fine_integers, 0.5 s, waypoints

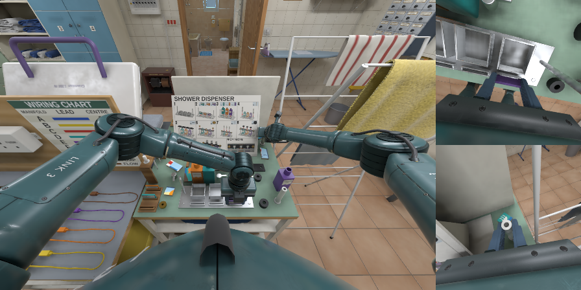R 715 -254 76, 76 -10 -64, -14 -99 0, 16. L 362 -65 37, -1 1 -100, 0 -100 -1, 49. Base. Head 0 44. Camera 111 0 565, 72 0 -69, 0 -100 0
71509,-25366,7608,27893,-1944,13053,1646,36212,-6509,3698,-31333,-65,122,4911,0,0,0,-22,7603

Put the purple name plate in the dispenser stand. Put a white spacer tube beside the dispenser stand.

71520,-25371,7580,27894,-1944,13049,1163,36210,-6505,3599,-31330,-61,108,6410,-22,-10,1,-29,7602
